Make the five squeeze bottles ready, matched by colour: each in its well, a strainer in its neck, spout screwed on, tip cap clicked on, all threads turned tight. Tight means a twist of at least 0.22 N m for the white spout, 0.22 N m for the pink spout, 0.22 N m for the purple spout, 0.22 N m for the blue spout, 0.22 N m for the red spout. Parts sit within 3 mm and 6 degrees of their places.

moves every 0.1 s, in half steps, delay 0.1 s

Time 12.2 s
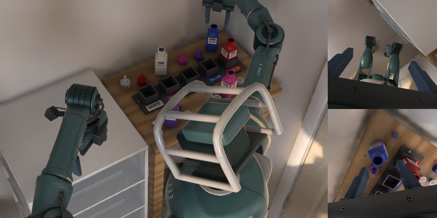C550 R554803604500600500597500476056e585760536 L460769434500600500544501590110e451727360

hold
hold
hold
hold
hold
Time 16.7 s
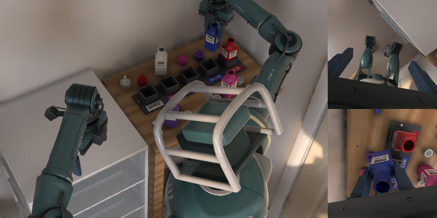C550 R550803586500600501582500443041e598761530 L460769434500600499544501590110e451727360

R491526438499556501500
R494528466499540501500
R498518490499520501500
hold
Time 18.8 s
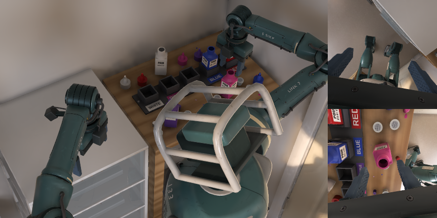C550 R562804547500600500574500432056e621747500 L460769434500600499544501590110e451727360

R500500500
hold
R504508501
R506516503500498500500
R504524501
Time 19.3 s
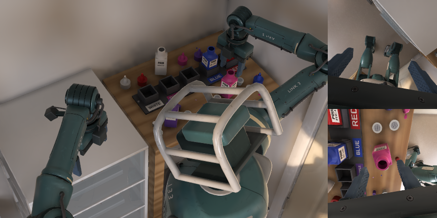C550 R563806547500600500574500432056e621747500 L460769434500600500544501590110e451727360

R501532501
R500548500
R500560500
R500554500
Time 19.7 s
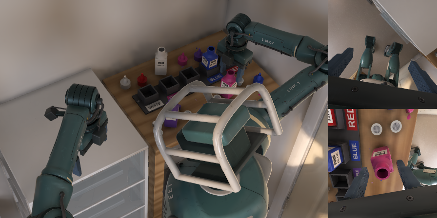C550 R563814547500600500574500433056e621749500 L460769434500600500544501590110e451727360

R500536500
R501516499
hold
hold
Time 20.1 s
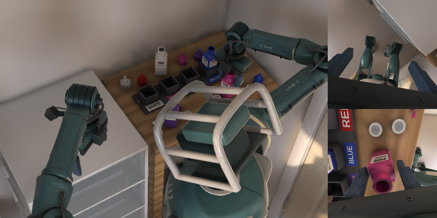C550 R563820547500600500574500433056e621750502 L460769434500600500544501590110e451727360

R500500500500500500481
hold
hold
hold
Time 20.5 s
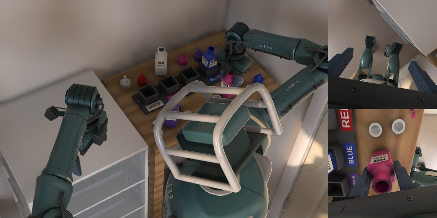C550 R563820547500600500574500433042e621750501 L460769434500600500544501590110e451727360

hold
hold
R500500500500500500495
hold
R499500501
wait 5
R499480499
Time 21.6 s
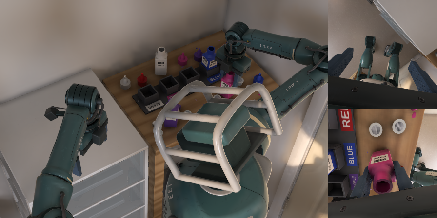C550 R563820547500600500574500433041e621750502 L460769434500600500544501590110e451727360

R493460502
R470446505501504499500
R441444506500510500500
R410462510500514500500
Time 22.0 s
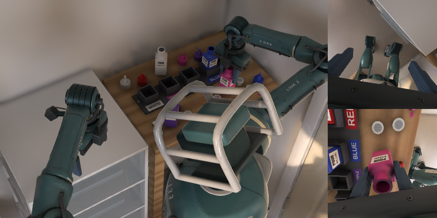C550 R560813548500600500573500432041e620749502 L460769434500600500544501590110e451727360

R386484511500518500500
R373500513501520501500e425542603
R379504513501518501500e423566599
R412502510500514503500
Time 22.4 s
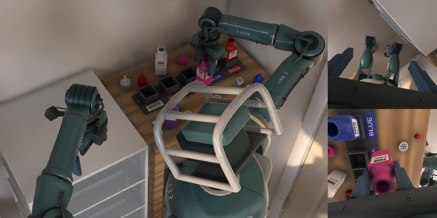C550 R538808549501600500565499424041e607753520 L460769434500600500544501590110e451727360

R451500505
R469498503501504501500
R470500502500504500500
R469500503500504500500
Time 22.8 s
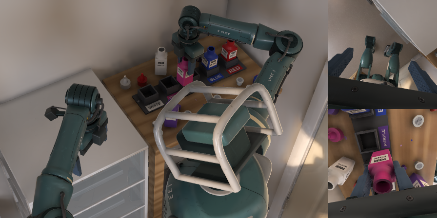C550 R525808550500600500559500419041e597764531 L460769434500600500544501590110e451727360

R472500503500504500500e454596533
R473502502500506500500e451596528 Le501498499
R472504503500506500500e455564520
R465500505500506500500e456532516
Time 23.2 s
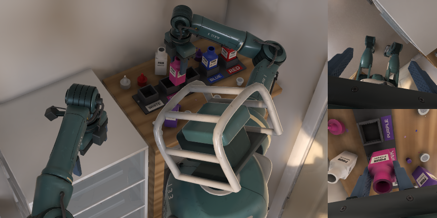C550 R519808551500600499556499417041e588781537 L460769434500600500544501590110e451727360

R463500503500506500500e455514515
R475500503e472502509
R490500502
hold
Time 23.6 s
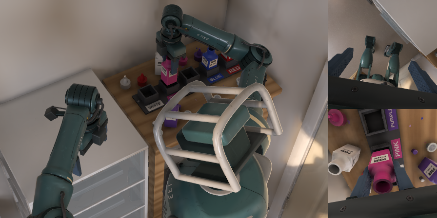C550 R512808552500600500553500415041e579785540 L460769434500600499544501590110e451726360

hold
R503504500
R504510499499498499500
R504518499
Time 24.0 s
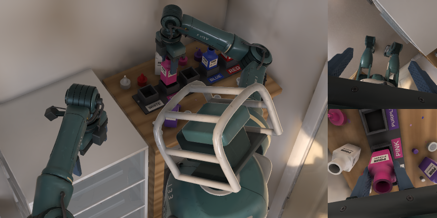C550 R512809552500600500553500415041e580785540 L460769434500600500544501590110e451727360

R501524499
R500530500
R501532501
R500530500
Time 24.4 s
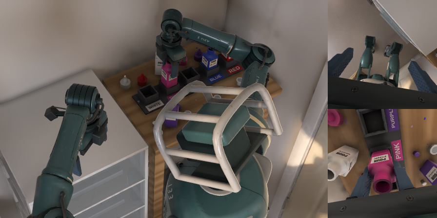C550 R512813551500600499554499416041e582784539 L460769434500600500544501590110e451727360

R500522500
R500510500
hold
R500500500
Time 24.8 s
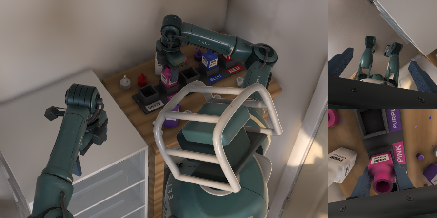C550 R512818551500600499554499416041e583783538 L460769434500600500544501590110e451727360

hold
R500500500500500500515
hold
hold
hold
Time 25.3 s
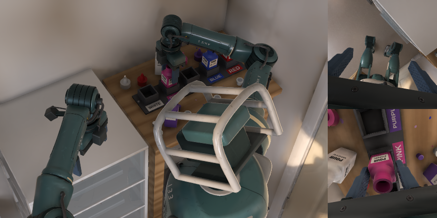C550 R512818551500600499554499416056e584783538 L460769434500600500544501590110e451727360

R500498500
R500482500
R500464500501498501500
R500456500501492501500
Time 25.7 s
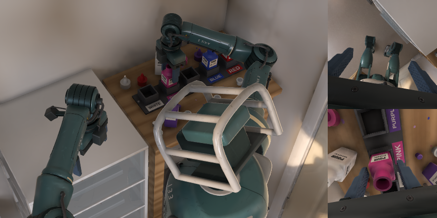C550 R512816551500600499554499416056e583784539 L460769434500600500544501590110e451727360

R500460500501484501500
R499464501500482500500
R499464501500482500500e486490506
R499464501500482500500e494472503 Le501498499
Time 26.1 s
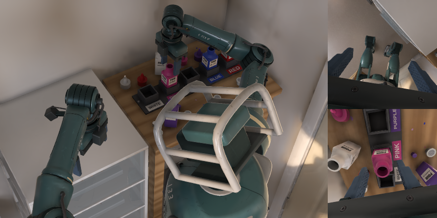C550 R512807552500600500563500422056e580784539 L460769434500600500544501590110e451727360

R496468513500464500500e493468504 Le501500499
R491474533500436500500e483474506 Le500502500
R480486561500420500500e468480507
R471498589500416500500e451488511 Le497498500
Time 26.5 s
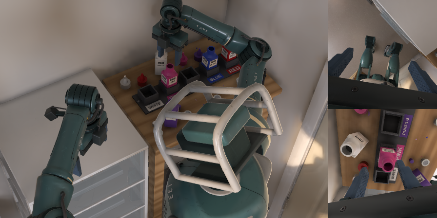C550 R511801556500600500586500448056e578779540 L460769434500600500544501590110e451726360

R473514588499428499500e451496508
R480524567500448500500
R488520536501472501500
R496510513
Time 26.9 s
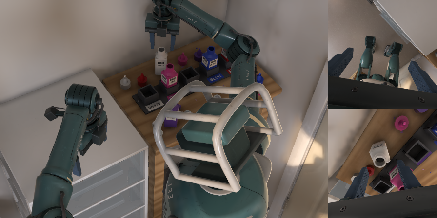C550 R505804572500600499600500491056e569777542 L460769434500600500544501590110e451726360

hold
hold
R500502500500500500500
R500508503500494500500
R499516504500490500500
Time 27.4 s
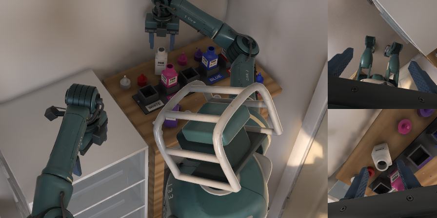C550 R505804573500600500600500493056e568778542 L460769434500600500544501590110e451726360

R500522503
R500530500
R500544500
R500558500
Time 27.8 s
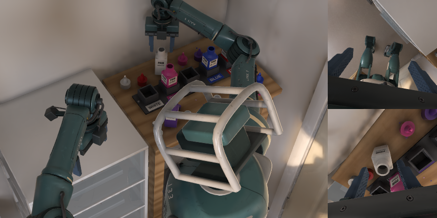C550 R505809573500600500600500498056e569779542 L460769434500600500544501590110e451726360

R501550501
R501532499
R501514499
R500504500
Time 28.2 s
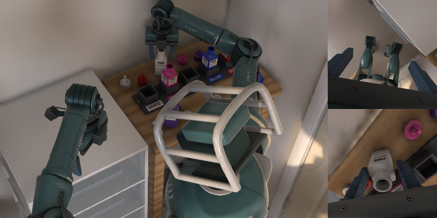C550 R505819573500600500600500498056e571781542 L460769434500600500544501590110e451726360

hold
R500500500500500500482
hold
hold
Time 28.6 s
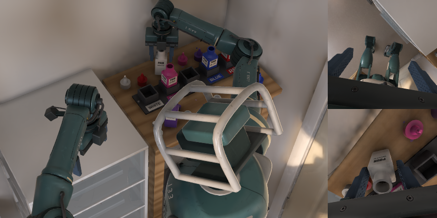C550 R505819573500600500600500498050e572781541 L460769434500600500544501590110e451726360

hold
hold
hold
R500484500500500500495
R500464500500498500500
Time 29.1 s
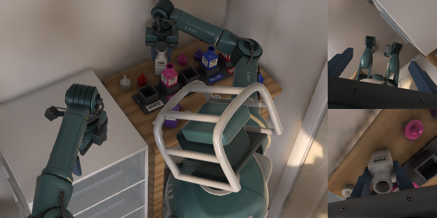C550 R505819573500600500600500498041e572781541 L460769434500600500544501590110e451726360

R499434499500492500500
R496414493500486500500
R490412479500480500500
R484422462500476500500e480466500
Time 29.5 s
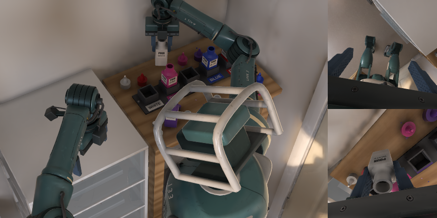C550 R505805572499600500600501505041e569779542 L460769434500600499544501590110e451726360

R477442438500472500500e493458499
R471464416500470500500e496470499
R465494401499466499500e496486499
R463522400499466499500
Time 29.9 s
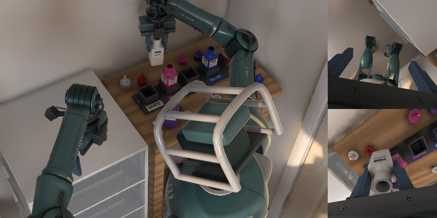C550 R500794557500600501597500526041e566772542 L460769434500600499544501590110e451726360

R469546414497468500500
R478562437497468500500
R487560465499474501500
R494544486499482501500
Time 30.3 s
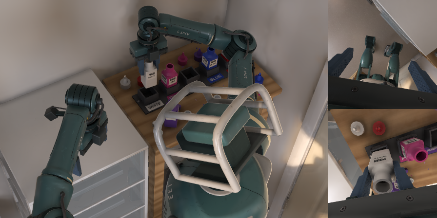C550 R494804541501600500588499548041e565773542 L460769434500600500544501590110e451727360

R499524496
hold
hold
R501500501500498500500
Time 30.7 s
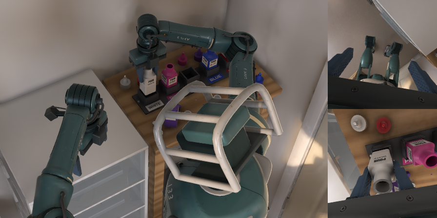C550 R494808540500600500585500553041e566775542 L460769434500600500544501590110e451727360

R501504501
R501510501500498500500
R500518500
R501524499
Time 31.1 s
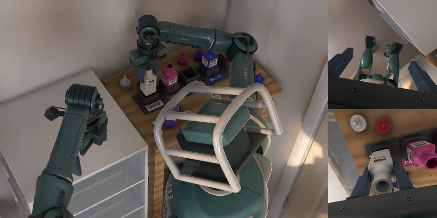C550 R494810540500600500584500554041e567775542 L460769434500600500544501590110e451727360

R501528499
R501532501
R500528500
R500520500
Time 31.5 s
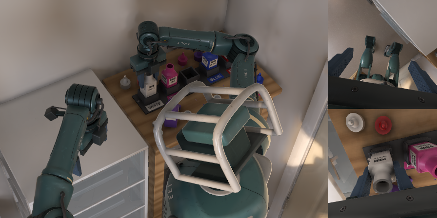C550 R494816540500600500584500554041e568777542 L460769434500600500544501590110e451727360

R500510500
hold
hold
R500500500500500500515
hold
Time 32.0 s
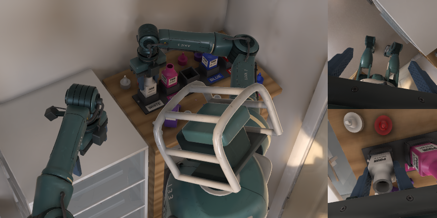C550 R494818540500600500584500554041e568777542 L460769434500600500544501590110e451727360

hold
hold
R500492500
R500476500
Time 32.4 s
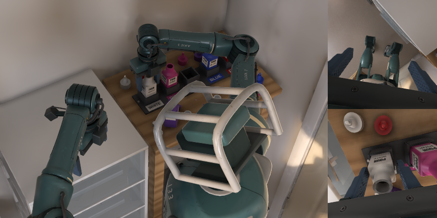C550 R494818540500600500584500554056e568777542 L460769434500600500544501590110e451727360

R506454489500508500500
R517436472500522500500
R533440449500542500500
R549462427500562500500
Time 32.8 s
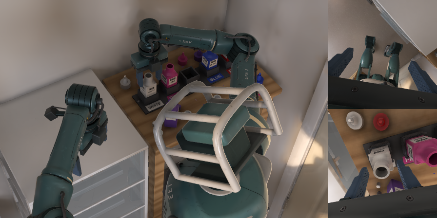C550 R496809538500600500588500548056e568776542 L460769434500600499544501590110e451727360

R558486414500572500500
R560496410500574500500
R550500423499564499500
R535500444499546499500
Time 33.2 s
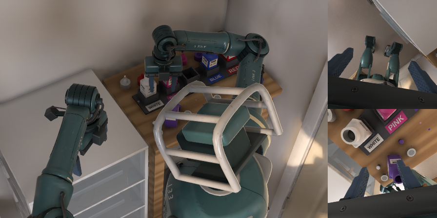C550 R508804521499600501600501501056e576775540 L460769434500600499544501590110e451727360

R519500469499526499500
hold
hold
hold
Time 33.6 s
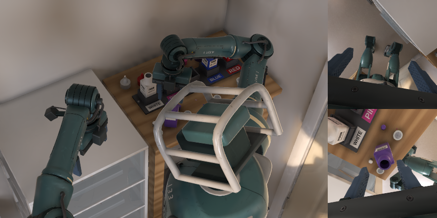C550 R513804514500600501598500479056e579775540 L460769434500600500544501590110e451727360

R500500500
R501498499
R503498500500492500500
R504498501500486500500
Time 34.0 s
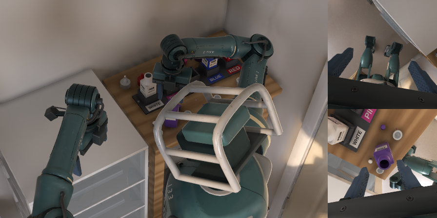C550 R513804514500600500598500480056e579775540 L460769434500600500544501590110e451727360

R506500503500482500500
R507500501500482500500
R504500501500488500500
hold
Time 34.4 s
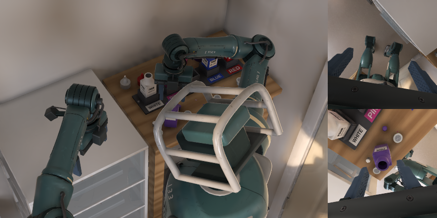C550 R514804514500600500600500492056e580775540 L460769434500600500544501590110e451727360

hold
hold
R500520500500508500500
R500542500500514500500
R500560500
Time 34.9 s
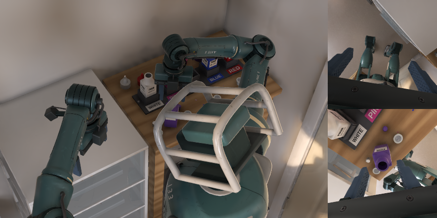C550 R514805514500600500600500491056e580776539 L460769434500600500544501590110e451727360

R500566500
R500554500
R501534499
R500516500
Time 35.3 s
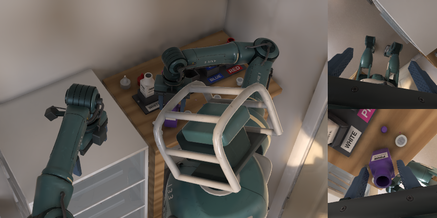C550 R514818514500600500599500487056e584778538 L460769434500600500544501590110e451727360

hold
hold
R500498500500500500482
hold
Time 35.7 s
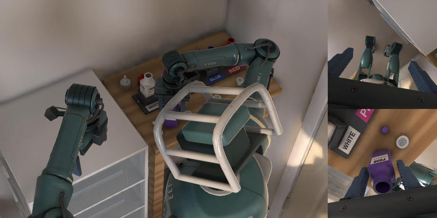C550 R514820514500600500599500487056e584778538 L460769434500600500544501590110e451727360

R500500500
hold
hold
hold
R500502500500500500495
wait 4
R500486500
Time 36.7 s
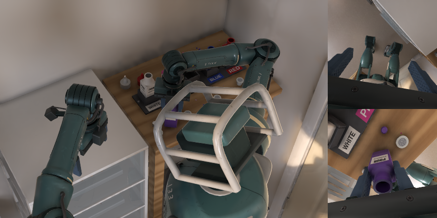C550 R514820514500600500599500487041e584778538 L460769434500600500544501590110e451727360

R503470503
R512452517500494500500
R526444534500486500500
R545458560500474500500
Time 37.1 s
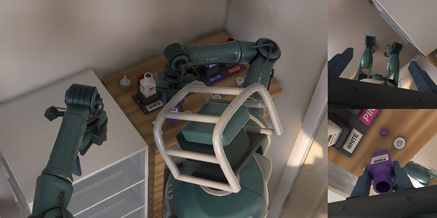C550 R516812516500600500599500490041e585778538 L460769434500600500544501590110e451727360

R556480583500466500500
R558494595500460500500
R551498600501458499500e542512477 Le500498500
R537500603501458499500
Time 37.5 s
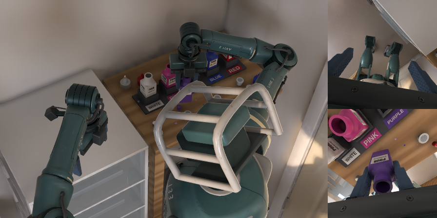C550 R526808534499600499599501515041e597778533 L460769434500600500544500590110e451727360

R524502604501458499500
R514504597501460499500
R504500588501464499500
R499500566501472499500
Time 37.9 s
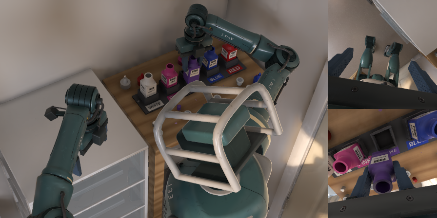C550 R531808555500600499590500543041e598779532 L460769434500600500544501590110e451726360

R496500544501482501500
R496500521501492501500
hold
hold
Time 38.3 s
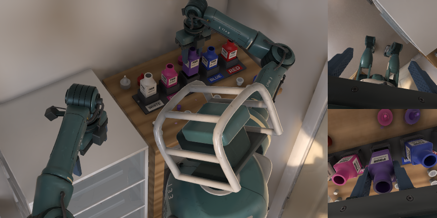C550 R530808563500600500585500553041e595778534 L460769434500600500544501590110e451726360

hold
R499506501500498500500
R499512501
R499518501503498500500
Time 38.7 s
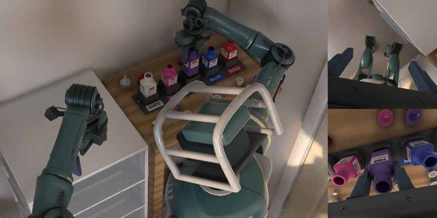C550 R530809563500600500584500554041e595778534 L460769434500600500544501590110e451726360

R500524500
R501530499500500500500
R500534500
R500530500
